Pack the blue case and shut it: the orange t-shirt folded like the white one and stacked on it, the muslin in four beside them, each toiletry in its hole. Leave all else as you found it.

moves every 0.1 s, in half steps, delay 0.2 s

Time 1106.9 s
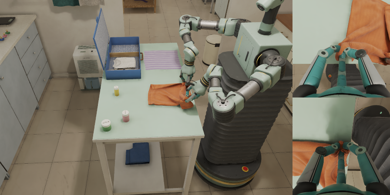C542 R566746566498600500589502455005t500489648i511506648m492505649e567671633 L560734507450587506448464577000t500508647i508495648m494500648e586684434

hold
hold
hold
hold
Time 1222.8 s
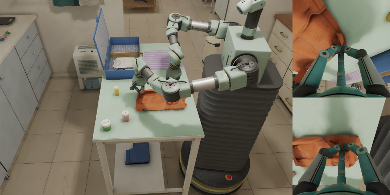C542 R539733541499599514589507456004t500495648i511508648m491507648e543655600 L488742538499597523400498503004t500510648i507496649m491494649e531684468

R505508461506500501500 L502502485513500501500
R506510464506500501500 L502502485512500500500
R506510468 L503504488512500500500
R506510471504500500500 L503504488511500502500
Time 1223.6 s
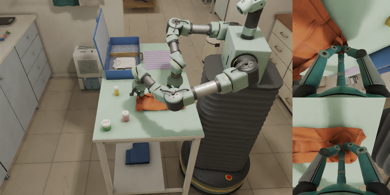C542 R540736529499598522589510456004t500495648i511508648m491507648e542656583 L488744533498593536400497503004t500510648i507496649m491494649e534690458

R503512483503500502500 L504506493509500501500
R504512486503500502500 L503504495507500500500
R503512488 L503504495507500500500
R504510490503500499500 L502504497
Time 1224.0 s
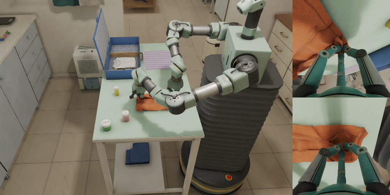C542 R540739526499597524589512456004t500495648i511508648m491507648e542657577 L488745532498591541400496502004t500510648i507496649m491494649e536692455

R504506493 L502502497504500500500
hold
hold
R502498501
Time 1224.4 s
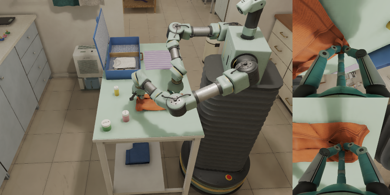C542 R541741524499597526589513457004t500495648i511508648m491507648e542659574 L488746531498590544400496502004t500510648i507496649m491494649e537694453

L503498502
Li485509491
hold
hold
R502498504 L502498504
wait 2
R502498504 L502496504
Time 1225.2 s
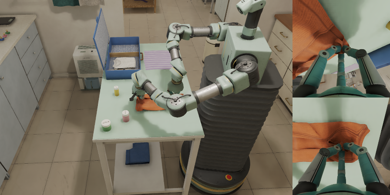C542 R541741523499597526589513457004t500495648i511508648m491507648e542659574 L488746531498590544400496502004t500510648i507496649m491494649e537694453

hold
L503496502
hold
hold
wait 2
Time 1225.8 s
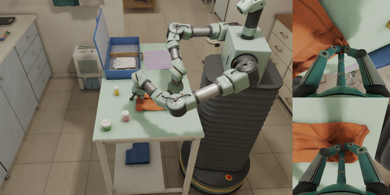C542 R541741524499597526589513457004t500495648i511508648m491507648e542659574 L488746531498590544400496502004t500510648i507496649m491494649e537694453

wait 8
R502500504
R503502507
R503506511
R501508513
R501508513
R503508511
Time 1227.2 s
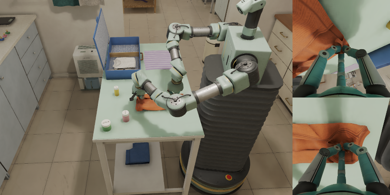C542 R541742525499597526589513457004t500495648i511508648m491507648e542659575 L488746531498590544400496502004t500510648i507496649m491494649e537694453

hold
hold
hold
hold
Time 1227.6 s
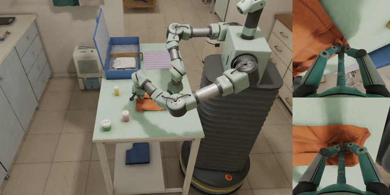C542 R541743526499597526589513457004t500495648i511508648m491507648e542661576 L488746531498590544400496502004t500510648i507496649m491494649e537694453

Rt500508495i491493493m511492493 Lt500491495i488507492m512507492
Rt500493498i501499497m499499497 Lt500504498i501499496m499500496
Rt500477499i514506498m486507498 Lt500518499i516491498m486492498
Rt500474499i518509500m481510499 Lt500522500i522488499m481489499
Rt500479500i516509501 Lt500518500i520488500m482490500
Rt500491500 Li511494500m490495500
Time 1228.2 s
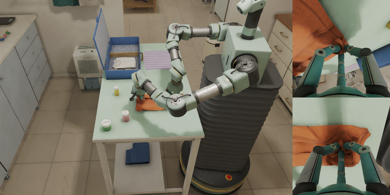C542 R541743526499597526589513457022t500481647i517510646m485509646e542661576 L488746531498590544400496502021t500521647i514492646m484491646e537694453

Ri503502500 Lt500502499
Lm499500500
hold
hold
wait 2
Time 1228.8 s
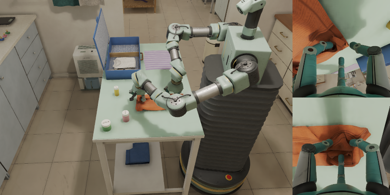C542 R541743526499597526589513457050t500467647i528517647m472516647e542661576 L488746531498590544400496502050t500533646i529484646m471484646e537694453

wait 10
R502494501 L503494499
R503490499 L504490498
R502484497 L503482495
R502478497 L504476490
R502468497 L503468488
R503462499 L504462486
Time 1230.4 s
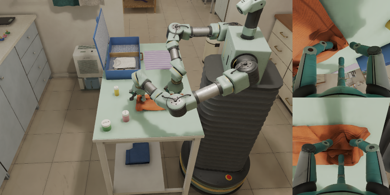C542 R541742526499597526589513457050t500467647i528517647m472516647e542660576 L488745530498590544400496502050t500533646i529484646m471484646e537694453

R503454499 L503454483
R503448502 L504448482
R501442506 L504442482
R503442507 L504442482
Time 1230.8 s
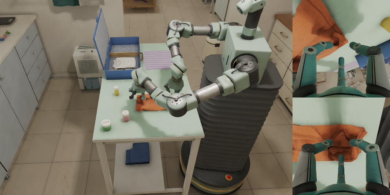C542 R541736525499597526589513457050t500467647i528517647m472516647e542656576 L488739528498590544400496502050t500533646i529484646m471484646e537691450

R502446508 L503444483
R501452506 L504452486
R502468504 L504468490
R502482504
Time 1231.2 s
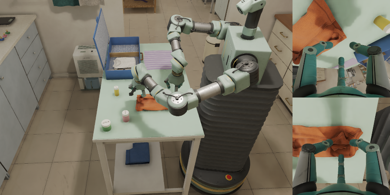C542 R541728526499597526589513457050t500467647i528517647m472516647e543648577 L488730525498590544400496502050t500533646i529484646m471484646e536686447

hold
L502496501
hold
hold
B501501505
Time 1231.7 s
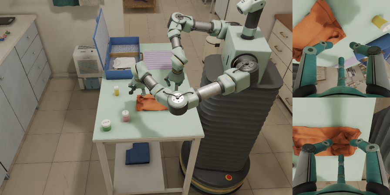C542 R541725526499597526589513457050t500467647i528517647m472516647e544645577 L488727523498590544400496502050t500533646i529484646m471484646e536684446

B504502519
B509503537
B512505549
B512505550
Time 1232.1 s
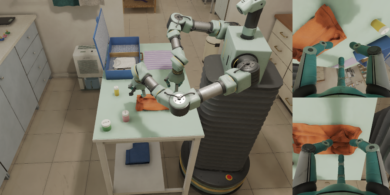C542 R540724523498597525591513460050t500467647i528517647m472516647e542645575 L488727518496590544400496499050t500533646i529484646m471484646e537684443

B509504540
B505502523
hold
R506494509
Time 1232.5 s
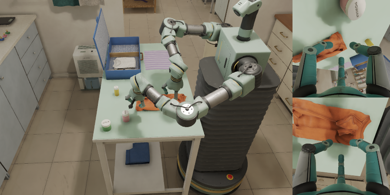C542 R536725508495597526595512472050t500467647i528517647m472516647e532645561 L485728497491590544401497486050t500533646i529484646m471484646e545684429

hold
hold
hold
hold
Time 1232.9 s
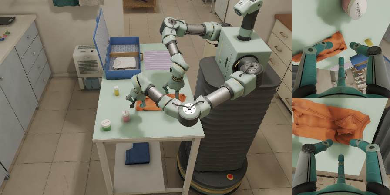C542 R537724509494597525595513472050t500467647i528517647m472516647e531645560 L486727497490590543401496486050t500533646i529484646m471484646e546683428

hold
hold
hold
L502496504
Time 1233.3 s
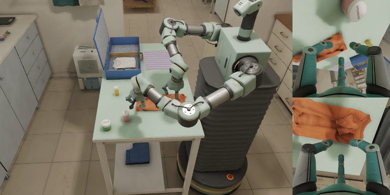C542 R537725508495597525595513472050t500467647i528517647m472516647e531645559 L485728496490590543401496486050t500533646i529484646m471484646e546684428

hold
hold
R506498509497506501500 L517498503499494497500
R509500515496512500500 L531498507499486494500
R513500525491516499500 L546498510498480492500
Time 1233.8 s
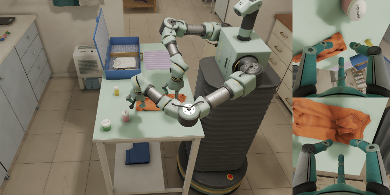C542 R537725508495597525595513472050t500467647i528517647m472516647e531645559 L485727497490590543401496486050t500533646i529484646m471484646e546684428

R515500528489520498500 L553498509496476491500
R518502532488522500500 L562498510496472488500
R519502533488526500500 L566500511496470488500
R520504536487528499500 L573500512497466486500
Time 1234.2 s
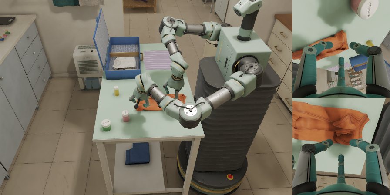C542 R538725511497598522593511465050t500467647i528517647m472516647e530645564 L491728498490590541403500477050t500533646i529484646m471484646e548683425

R522502537487530499500 L577500513495464485500
R524504541485532498500 L581500513496462483500
R525504544485534498500 L585500515494460482500
R525504546483534497500 L588500515494458482500
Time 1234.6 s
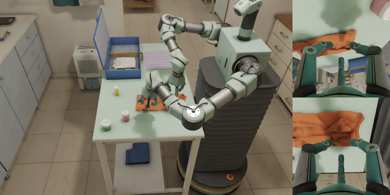C542 R541726516500599515586508450050t500467647i528517647m472516647e529645572 L502728499489592537409506459050t500533646i529484646m471484646e550681421

R525504546482536498500 L591500517494458482500
R525504546482536498500 L591502517496456481500
R525506546484536499500 L591502517496456481500
R526506545485536498500 L590502514496456481500
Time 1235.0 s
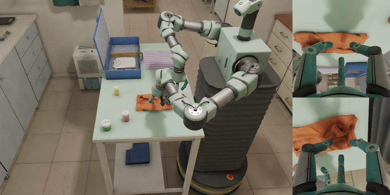C542 R545727522503600506575502434050t500467647i528517647m472516647e529646584 L516729501490594532422512439050t500533646i529484646m471484646e551677419

R526506545485534498500 L589500516494458482500
R526504542483534497500 L586500513494460482500
R524504541485532498500 L583500514494462482500
R522504540485530498500 L577500513496464483500
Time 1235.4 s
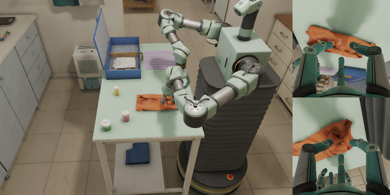C542 R549728529504600496560495420050t500467647i528517647m472516647e529647596 L530729503492596527440517422050t500533646i529484646m471484646e550673419

R522504537487528499500 L573500512496464483500
R521502534488526500500 L566500511497468486500
R519502531488524500500 L562500510496470488500
R518502528491522499500 L556500509497474489500
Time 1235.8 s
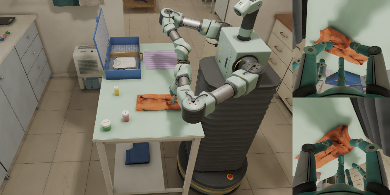C542 R552729535503599487545487412050t500467647i528517647m472516647e532650607 L543730505495597524460520411050t500533646i529484646m471484646e548670421

R516502524491518499500 L548500506496478491500
R512500515494512499500 L535498505498486492500
L520498503
R503498502
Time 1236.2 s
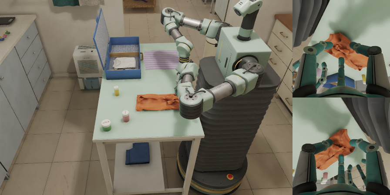C542 R555730540501598481534481408050t500467647i528517647m472516647e534652615 L552730506498598521476520405050t500533646i529484646m471484646e546667425

hold
hold
hold
R506506499501500503500t500496500i503502500m497502500 L502506504499500502500t500504500i503498500m497498500
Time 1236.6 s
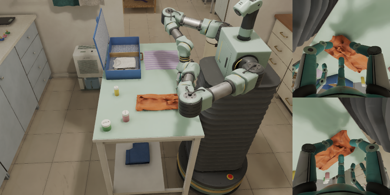C542 R556730541501598479531480407050t500467647i528517647m472516647e535653617 L554730506499598521479520404050t500533646i529484646m471484646e545667425

R507516497502500504500 L505516508498500503500
R509526496504500505500m497502500 L506526509497500505500i503498500
R509534496504500505500i502501500e488536481 L507534511496500507500
R512538496505500508500 L507538511496500507500
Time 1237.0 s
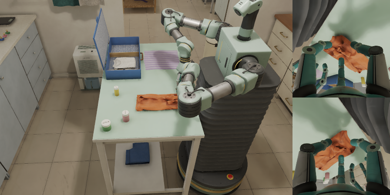C542 R556732540500598480531481407056t500464647i531518647m469518647e534654616 L554732507498598520479519404056t500536646i531482646m469482647e545667426

R510542495505500508500 L509542512493500507500e488544528
R510544495505500508500 L507544511493500507500e489544529
R509544494505502508500 L505544510
R505542496 L502542508497500505500
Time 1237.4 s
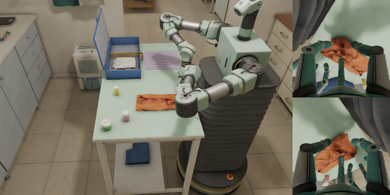C542 R557738540497598482532484407058t500463647i532519647m468518647e532659612 L555738509495598517478516404058t500537646i532482646m468482647e543672430

R503538495 L503538507
R502534497 L502532504
R502530497 L502528504
R501522498 L501522503
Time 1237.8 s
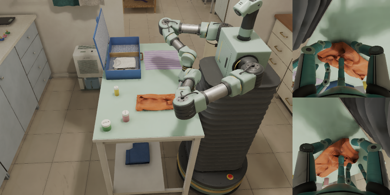C542 R558745539494599484532487406058t500463647i532519647m468518647e530665607 L555745510493599515478513403058t500537646i532482646m468482647e542679434

R501516498 L502518501
R501510498
hold
hold
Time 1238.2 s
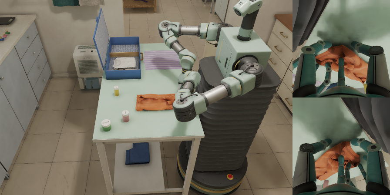C542 R557749539494599484532487406058t500463647i532519647m468518647e530670607 L555749510492599515478513403058t500537646i532482646m468482647e543683434

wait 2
L502498501
hold
L500498500
hold
R503498499
hold
L503498499
hold
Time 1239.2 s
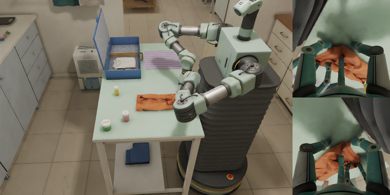C542 R557750538494599484532487406058t500463647i532519647m468518647e530671607 L555750510492599515478513403058t500537646i532482646m468482647e543683434

hold
Rt500506500i496497500m504498500 Lt500496500i496502500m504502500
L502500501
Rt500506500i496497500m504497500 Lt500496500i496502500m504502500
Rt500506500i495498500m504497500 Lt500496500i496502500m504502500
Rt500506500i495498500m504497500 Lt500496500i496502500m504502500
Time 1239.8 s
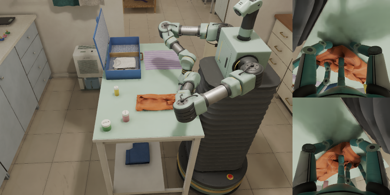C542 R557750538494599484532487406050t500468647i529517647m471517647e530671607 L555750510492599515478513403051t500533646i529483646m471483647e543684434

Rt500506500i495498500m504498500 Lt500496500i496502500m504502500
Rt500506500i496497500m505498500 Lt500496500i496502500m504502500
Rt500506500i496497500m505498500 Lt500496500i496503500m504502500
Rt500506500i496497500m504498500 Lt500496500i496503500m504503500
